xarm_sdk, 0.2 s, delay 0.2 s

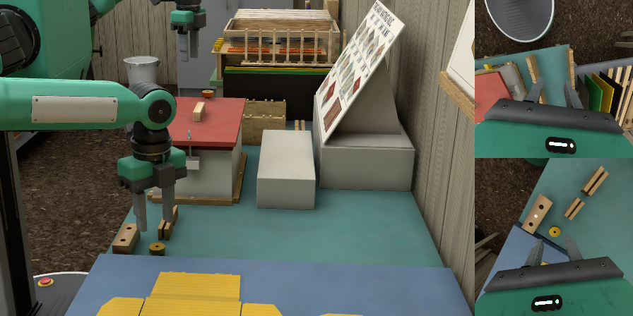R 429 -449 851, -1 0 -100, 70 71 -1, 44. L 390 225 1001, 0 0 -100, 34 94 0, 43. Base. Camera 651 -1400 1344, -8 93 -36, 100 8 0
right.set_servo_cartesian([429.2, -448.8, 851.2, -179.6, -0.1, 135.3])
right.set_gripper_position(342)
left.set_servo_cartesian([390.4, 225.3, 1001.2, -179.8, -0.2, 160.2])
left.set_gripper_position(332)
base.move(0.0, 0.0, 0.0)

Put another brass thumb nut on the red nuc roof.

right.set_servo_cartesian([429.1, -448.7, 838.7, -179.6, 0.1, 135.1])
left.set_servo_cartesian([390.1, 225.7, 1001.2, -179.8, -0.2, 160.2])
base.move(0.0, -0.1, 0.0)
